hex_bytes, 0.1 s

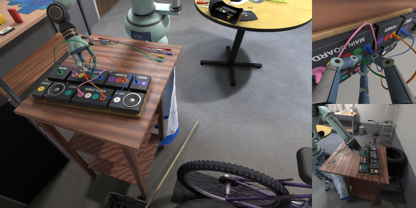R -317 529 641, 41 75 -52, 50 -66 -56, 10, tips 0 -15 146, 10 6 146, -10 6 146. Base. Camera 1478, -4 77 63, 100 5 0

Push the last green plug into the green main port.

8007F38187F7803802FFF8008207F280C7E88077F47E8806800800800
